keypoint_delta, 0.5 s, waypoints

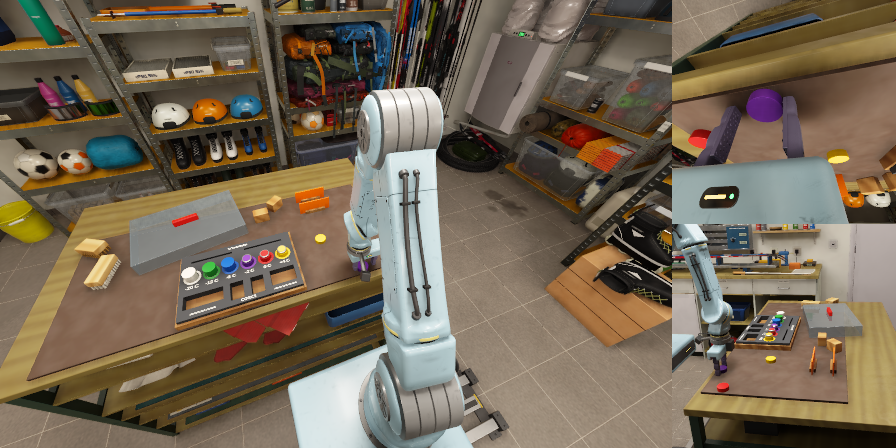R 66 648 455, 0 100 1, -94 0 -35, 52. Base. Camera 672, 0 71 70, 100 0 0

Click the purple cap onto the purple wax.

R500500500479501492522501508 B500500500
